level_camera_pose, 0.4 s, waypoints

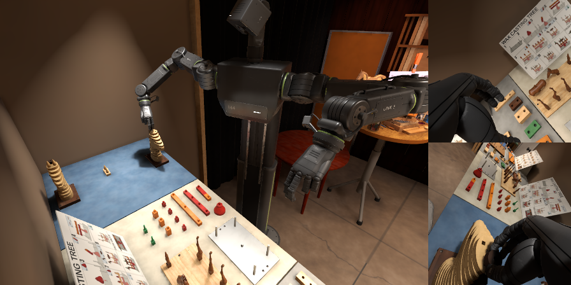R -373 556 1138, -3 100 -2, 33 -1 -94, 16, tips 13 26 104, 21 55 106, 4 55 106, -8 36 47, -18 35 43. L 197 369 399, 0 100 0, 80 0 61, 53, tips 12 -7 105, 20 -72 105, 5 -72 105, -8 -33 55, -18 -33 50. Base. Camera 789, -1 51 86, 100 2 0
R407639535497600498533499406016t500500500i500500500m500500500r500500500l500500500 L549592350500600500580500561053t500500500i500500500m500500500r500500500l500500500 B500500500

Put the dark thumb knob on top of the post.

R405635535497600498533499406000t501515496i497489496m500488495r500499500l501499501 L550592350500600500580500561053l500500499
